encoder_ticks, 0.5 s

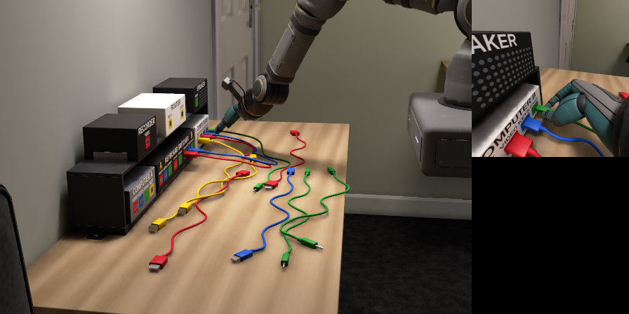R joints 24 70 -8 77 32 -24 48, 595 -335 798, 72 -1 -69, -1 -100 1, 0, tips 10 33 103, 13 48 105, 6 38 53. Torso joints 579. Base. Camera 284 1149 1165, 17 -95 -28, -98 -17 -1
2322,2845,1956,2927,2412,1780,2589,0,10,33,103,13,48,105,6,38,53,579,0,0,2048

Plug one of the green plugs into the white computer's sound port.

2315,2848,1953,2912,2421,1790,2582,0,18,62,87,20,16,86,6,38,53,580,0,0,2048
